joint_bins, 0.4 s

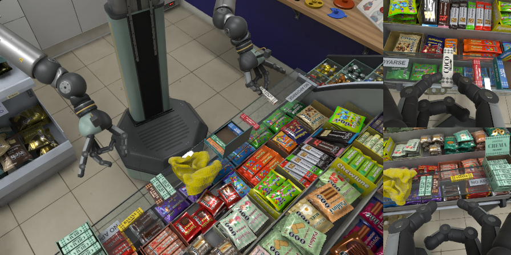R joints -26 65 -24 120 11 -29 145, 458 -331 118, 77 11 -63, 14 -99 0, 33, tips 0 -26 145, 23 104 128, 0 25 147, -23 -22 97. L joints -21 29 -33 122 42 -53 103, 436 242 95, 69 13 -71, 18 -98 0, 15, tips 0 18 146, 23 -104 128, 0 -15 147, -23 22 98. Torso joints 797. Base. Camera 935 -373 845, -51 32 -80, 51 86 2

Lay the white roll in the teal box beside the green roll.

128 128 128 128 128 128 128 66 128 128 128 128 128 128 128 128 128 128 128 128 170 79 88 104 205 109 52 2 128 128 128 128 128 128 128 128 128 128 128 128 128 128 128 128
